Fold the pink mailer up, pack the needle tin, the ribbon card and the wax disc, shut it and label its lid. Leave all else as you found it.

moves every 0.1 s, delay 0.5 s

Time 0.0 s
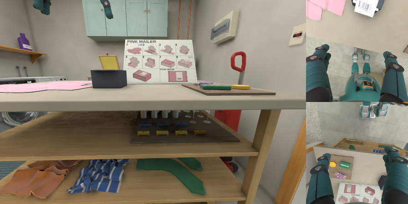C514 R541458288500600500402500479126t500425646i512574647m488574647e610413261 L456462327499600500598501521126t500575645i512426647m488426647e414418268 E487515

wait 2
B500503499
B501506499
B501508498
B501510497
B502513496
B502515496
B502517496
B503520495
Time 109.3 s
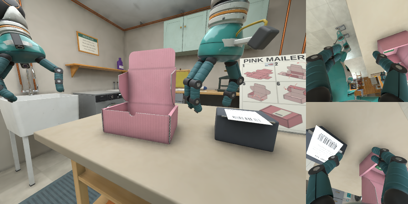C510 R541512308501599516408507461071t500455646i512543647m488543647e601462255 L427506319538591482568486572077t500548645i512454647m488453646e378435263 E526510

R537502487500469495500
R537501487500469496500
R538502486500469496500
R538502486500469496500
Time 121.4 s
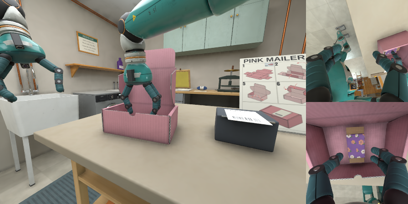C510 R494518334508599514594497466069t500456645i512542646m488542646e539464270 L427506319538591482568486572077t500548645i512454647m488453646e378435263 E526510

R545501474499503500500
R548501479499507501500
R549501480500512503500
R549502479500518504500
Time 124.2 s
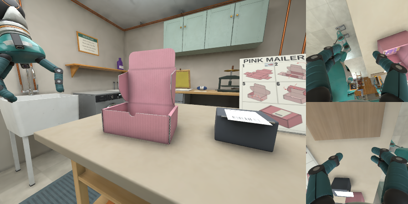C510 R626515253494599512445507417069t500456645i512542646m488543646e629452171 L427506319538591482568486572077t500548645i512454647m488453646e378435263 E526510

R535501480498517503500
R516501491
hold
R500500501500500499500
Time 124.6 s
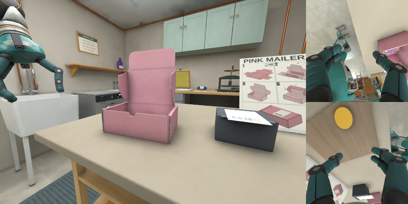C510 R647516242490599512421500439069t500456645i512542646m488543646e626448165 L427506319538591482568486572077t500548645i512454647m488453646e378435263 E526510

hold
R505507500
R514521501
R516534501
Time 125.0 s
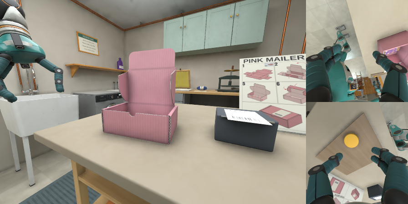C510 R656517236489599512413496451069t500456645i512542646m488543646e626448165 L427506319538591482568486572077t500548645i512454647m488453646e378435263 E526510

R510540501
R504533501
R501519500
R500507499t500509500i500491500m500491500
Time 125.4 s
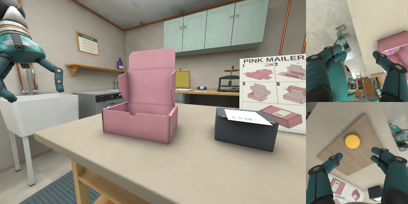C510 R659521237490599512413497452069t500456645i512542646m488543646e627450166 L427506319538591482568486572077t500548645i512454647m488453646e378435263 E526510

R500502500t500512500i500488500m500488500
Rt500512500i500488500m500488500
Rt500512500i500488500m500488500
Rt500512500i500488500m500489500
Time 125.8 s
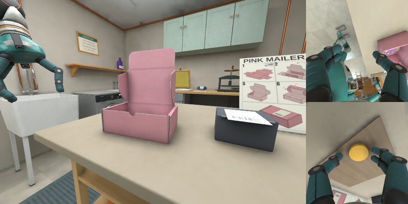C510 R662535237490599512413497451069t500456645i512542646m488543646e629455169 L427506319538591482568486572077t500548645i512454647m488453646e378435263 E526510

Rt500502500i500499500m500500501
Rt500506498i500499499m500497499
Rt500512496i500494498m500492497
Rt500515496i500490498m500488497
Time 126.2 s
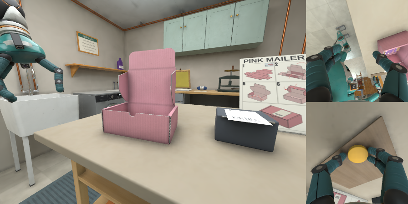C510 R662535237490599512413497451047t500467646i512532646m488531646e629455169 L427506319538591482568486572077t500548645i512454647m488453646e378435263 E526510

Rt500514496i500490498
R500497500t500515496i500488498m500486497
R500492500
R500481500
R500469500m500487497
R499471500
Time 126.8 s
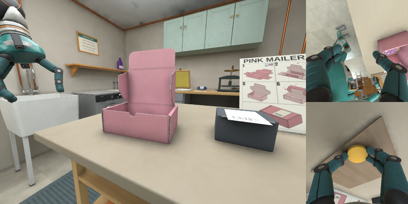C510 R662535237490599512413497451042t500470645i512529646m488530646e629455169 L427506319538591482568486572077t500548645i512454647m488453646e378435263 E526510

R500486500
hold
hold
hold
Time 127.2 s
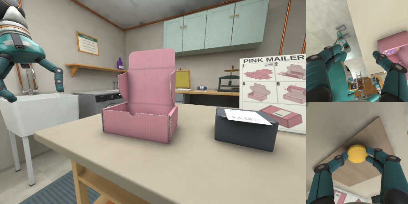C510 R662529237490599512413497451041t500470645i512529646m488529646e628452168 L427506319538591482568486572077t500548645i512454647m488453646e378435263 E526510

R481493511500505500500
R462487522500510500500
R455484525500511500500
R455484525500511501500
